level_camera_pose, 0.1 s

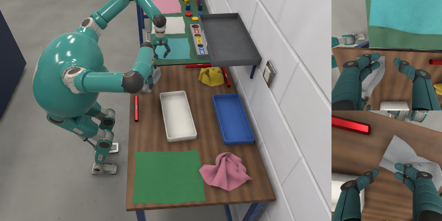R -104 995 1118, -1 100 0, -34 0 94, 35, tips 0 -27 145, 12 26 147, -12 26 147. L -40 968 1349, 0 100 0, 100 0 5, 29, tips 0 24 146, 12 -23 147, -12 -22 146. Base. Camera 1045, -1 74 68, 100 1 0
R474749529499600500466500594035t500500500i500500500m500500500 L490742587500600500600500505029t500500500i500500500m500500500 B500500500

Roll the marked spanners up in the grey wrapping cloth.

R474749530499600500482500598035t500501500 Lm500501500
